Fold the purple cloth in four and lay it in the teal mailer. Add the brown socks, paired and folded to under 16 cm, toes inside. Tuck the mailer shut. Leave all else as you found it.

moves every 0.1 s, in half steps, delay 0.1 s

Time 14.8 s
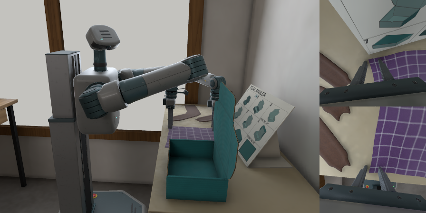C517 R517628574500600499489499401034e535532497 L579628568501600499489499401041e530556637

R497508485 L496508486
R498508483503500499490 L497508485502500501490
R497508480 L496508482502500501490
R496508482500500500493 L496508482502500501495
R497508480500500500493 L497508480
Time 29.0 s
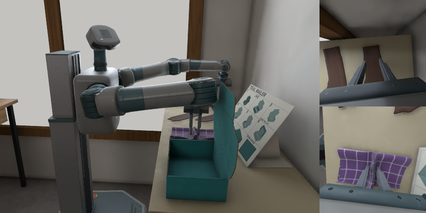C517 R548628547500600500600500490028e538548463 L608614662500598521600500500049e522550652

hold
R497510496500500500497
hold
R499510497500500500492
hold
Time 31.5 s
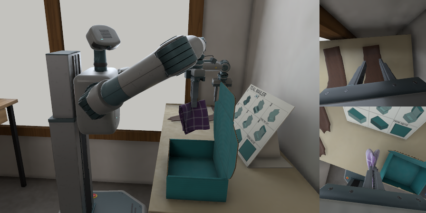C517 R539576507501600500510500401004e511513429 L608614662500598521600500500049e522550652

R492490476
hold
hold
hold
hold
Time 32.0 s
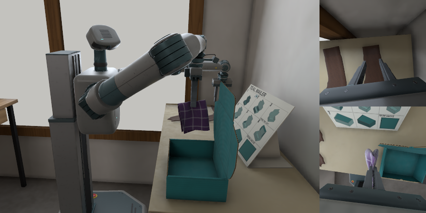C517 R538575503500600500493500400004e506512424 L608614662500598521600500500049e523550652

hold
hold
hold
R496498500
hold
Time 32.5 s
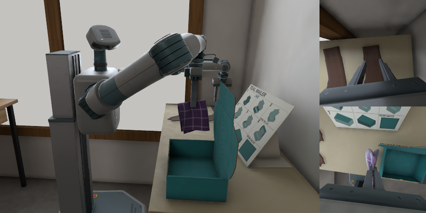C517 R538575503500600500494500400004e506511424 L608614662500598521600500500049e522550652

hold
hold
hold
hold
hold
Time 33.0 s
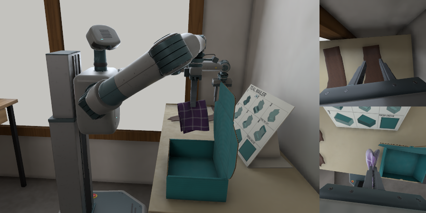C517 R537575503500600500494500400004e506511424 L608614662500598521600500500049e522550652

hold
hold
hold
hold
hold
R497500476
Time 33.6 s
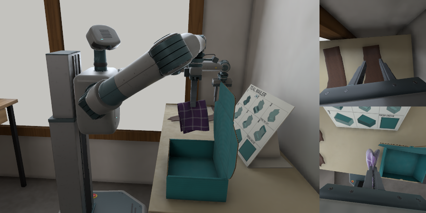C517 R537575503500600500494500400004e506511424 L608614662500598521600500500049e522550652

R496502448
R492504412
R491506389e448538418
R491512375e440546412
R490524377e441552415
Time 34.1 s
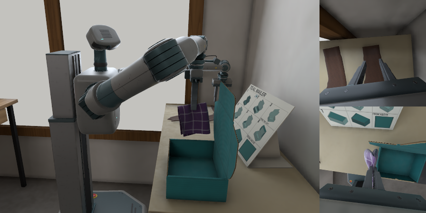C517 R537575492500600500494500400004e501516415 L608614662500598521600500500049e522550652

R492554403e458558430
R492584433
R493608453
R495614457
R494602438
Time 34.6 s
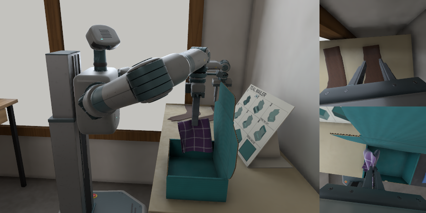C517 R536588473500600500494500400004e492527400 L608614662500598521600500500049e523550652

R490588416
R489576400e438566442
R489574392e431564446
R489572392e428562448
R491572393e428562453
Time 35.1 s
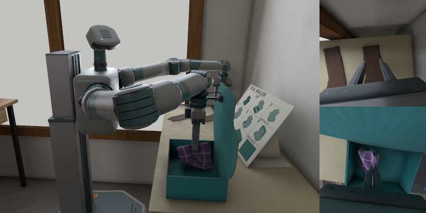C517 R535607457500600500494500400004e482542389 L608614662500598521600500500049e522550652

R491570393
R490568395
R489554409
R491540427498500499530
R494522456
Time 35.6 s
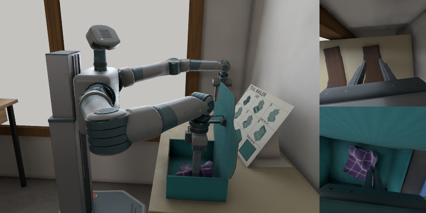C517 R533621435500600501494500400004e467554381 L608614662500598521600500500049e523550652

hold
hold
R499498497
R497498485
R496496473
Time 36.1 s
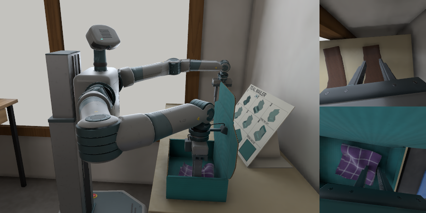C517 R533624429500600500494500400034e464557379 L608614662500598521600500500049e523550652

R495484475
R497466485
R498434499
R499404511
R501372528e529452513
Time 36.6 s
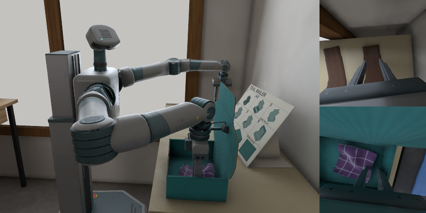C517 R532620425500600500494500400034e461557379 L608614662500598521600500500049e523550652

R500358547e542438520
R495386574501496498500e548436525
R489430603502492496503e551444527
R479466638503486495500e563444535
R475478668504484493500e578438545
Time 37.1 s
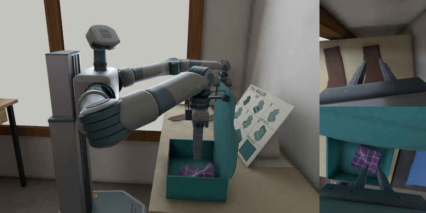C517 R532597436501600500495500400037e468547382 L608614662500598521600500500049e523550652

R471480688506480492500e593430560
R471482697506480492503e603420575
R475486702506478492500e615416594
R483490704506478492500e623416614
R499496703506478492500e630426631
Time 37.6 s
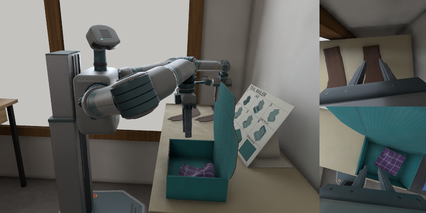C517 R528593472507600502508502400040e486532394 L608614662500598521600500500049e523550652

R517504701506480492503e629438647
R542514696507480490500e626458656
R561522690507480490500e619478660
R577528685506478489500e611496662
R585532682506478489504e601510664
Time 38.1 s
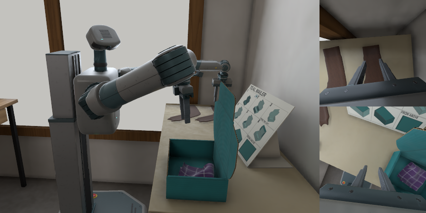C517 R532594512512599506522503403043e511519424 L608614662500598521600500500049e523550652

R589534680507478488500e589522662
R591534679507480488500e575528662 L496496500
R592534677505480487500e566534663
R594536678505480487503e556540665
R592536677505478487500e545548664
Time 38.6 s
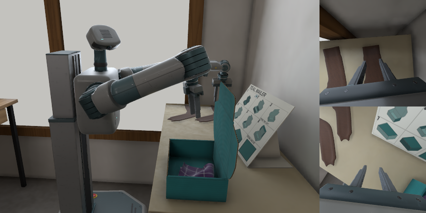C517 R550601548517598510537503407047e528521458 L608614662500598521600500500049e522550652

R593536675503478486500e535554665
R593534675504480484500e524560666
R594534674504482484500e513566669 L496496495
R591532667504486488500e501572670
R588530659503490490500e488576672
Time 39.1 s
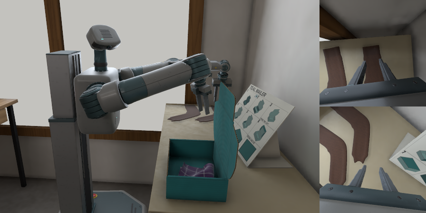C517 R568608584523596514550501413050e535531492 L608614662500598521600500500049e522550652

R574526638e477572660
R560522610e472564639
R541514573503498495500
hold
hold
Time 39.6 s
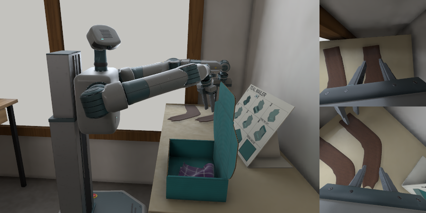C517 R582614612524596516554500416050e531543523 L608614662500598521600500500049e522549652

hold
hold
hold
hold
hold
R499496497
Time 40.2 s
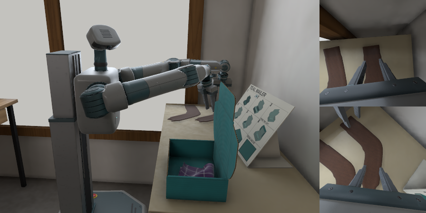C517 R584614613526595517554500416050e530544524 L608614662500598521600500500049e522550652

L495496497
hold
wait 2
R487498491 L497528496500504500500
R477498483500502500500 L497560494500506500500
R468498479 L496576495500506500500
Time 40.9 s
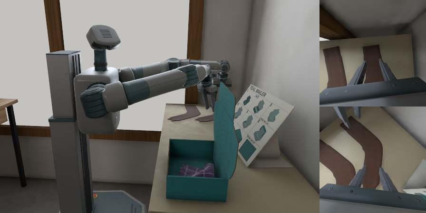C517 R583614613526595517554500416050e530544524 L608616662500598520600500499049e522550653

R468502479 L497566496
R475528483 L497546496
R485556490 L497528496
R494570495
R497566496e504536509 L496506498500500500490
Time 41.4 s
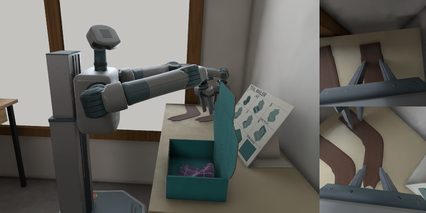C517 R579619610526595516553500415050e533544519 L608627661501598521600500497049e522556654

R499548497e503528508 L493504501
R499530497 L489504503500500500490
L486504504500500500490
R498506499500500500490 L486504506500500500490
R495506502 L485504508500500500490
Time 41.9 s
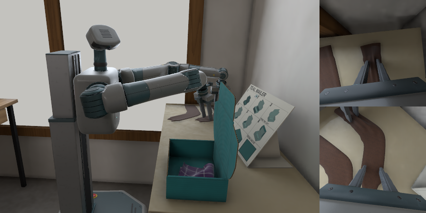C517 R579627610526595516553500415046e533548519 L607627662501598520600500497025e521556656

R490506502500500500490 L485504508500500500490
R486504504500500500490 L485504508502500501491
R486504506500500500490 L486504506502500501493
R484504505499500502490 L488504505500500500495
R484506505499500502490
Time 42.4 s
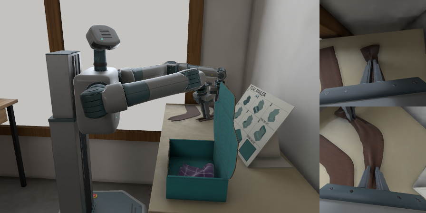C517 R577627611527595516553500415020e533548519 L604627663501598521600499497005e519556659

R483504507499500502490
R486504506500500500497
R486504504
L496504500501500503500
hold
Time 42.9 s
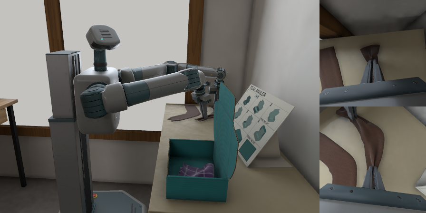C517 R575627612527595516553500415005e533548520 L604627663502598520600499497005e518555660

R496506500499500502495
hold
R496502498 L496500500
R496484500 L496482500
R492460503 L492460503
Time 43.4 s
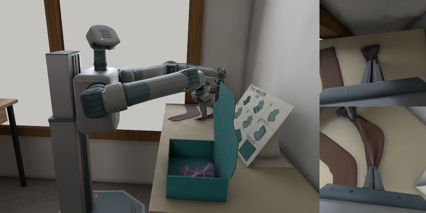C517 R575627612526595516553499415003e533548521 L604627664501598520600500497005e519556660

R485432508 L484430505
R475414509e486454509 L476412508
R476430508 L477428508
hold
hold
